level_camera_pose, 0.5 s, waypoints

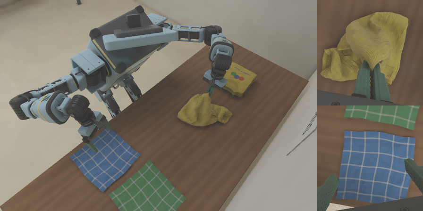R -216 909 507, 32 94 -13, -37 0 -93, 109. L 306 937 807, -13 98 -13, -74 -1 67, 4. Base. Camera 1903, 3 79 61, 100 -4 0
R446727377532594487463500407109 L577734452487598487426499567004 B500500500

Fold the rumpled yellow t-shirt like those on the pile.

L557729433478595477426499567005
